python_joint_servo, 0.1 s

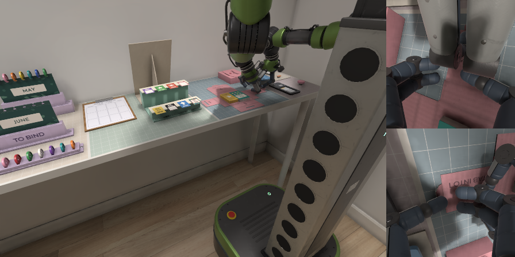R joints -9 -12 95 -23 -89 -77, 374 -176 812, 2 29 -96, 4 96 29, 10, tips 0 -12 128, 12 15 131, -12 15 131. L joints -38 3 76 32 -79 20, 402 -125 813, 37 -48 -79, -92 -9 -38, 25, tips 0 21 129, 12 -21 131, -12 -21 131. Torso joints 754. Base. Camera -303 576 1199, 74 -39 -55, -48 -88 -3
right.servo_j([-0.160, -0.203, 1.664, -0.396, -1.548, -1.337])
right.gripper.move(0.010)
right.move_thumb(0.000, -0.012, 0.128)
right.move_index(0.012, 0.015, 0.131)
right.move_middle(-0.012, 0.015, 0.131)
left.servo_j([-0.655, 0.047, 1.320, 0.558, -1.382, 0.351])
left.gripper.move(0.025)
left.move_thumb(0.000, 0.021, 0.129)
left.move_index(0.012, -0.021, 0.131)
left.move_middle(-0.012, -0.021, 0.131)
torso.move(0.754)
base.move(0.000, 0.000, 0.000)

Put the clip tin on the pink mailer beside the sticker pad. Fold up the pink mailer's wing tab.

right.servo_j([-0.149, -0.203, 1.668, -0.388, -1.548, -1.349])
right.gripper.move(0.013)
right.move_thumb(0.000, -0.015, 0.129)
left.servo_j([-0.660, 0.049, 1.294, 0.554, -1.357, 0.344])
left.gripper.move(0.042)
left.move_thumb(0.000, 0.038, 0.135)
